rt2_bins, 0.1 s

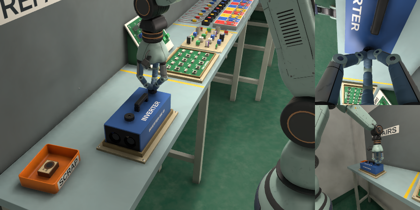R 405 -113 108, -1 0 -100, 95 -32 -1, 0, tips 0 -7 144, 7 2 144, -5 4 144. Base. Camera 48 700 613, 32 -77 -54, -92 -39 0

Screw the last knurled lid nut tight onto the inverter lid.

0 128 128 128 128 128 82 255 128 128 128 128 128 128 128 128 128 128 128 128
